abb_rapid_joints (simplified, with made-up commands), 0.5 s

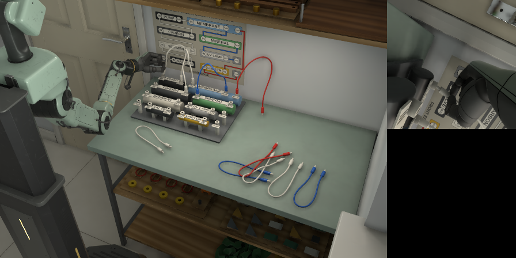R joints -17 35 68 -61 -48 -22, 866 40 127, 44 -86 -24, 89 46 -2, 0, tips 22 47 130, 25 65 132, 8 53 84, -13 49 75. Torso joints 582. Base. Camera -678 -902 1249, 67 35 -65, 43 -90 -4
MoveAbsJ [-17.1,34.9,67.8,-61.1,-48.4,-21.7], v10, fine, tool0;
g_MoveTo 0.0;
Set_thumb [21.8,46.5,129.8];
Set_index [24.7,65.1,131.6];
Set_middle [8.4,52.6,84.4];
Set_ring [-13.4,49.3,75.0];
Set_torso [582.4];
Set_base [0.0,0.0,0.0];

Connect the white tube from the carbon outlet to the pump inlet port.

MoveAbsJ [-17.3,34.7,70.3,-56.5,-50.5,-21.8], v40, fine, tool0;
Set_thumb [22.4,52.5,126.8];
Set_index [25.7,60.0,128.6];
Set_middle [8.4,52.7,84.5];
Set_ring [-13.5,49.4,74.8];
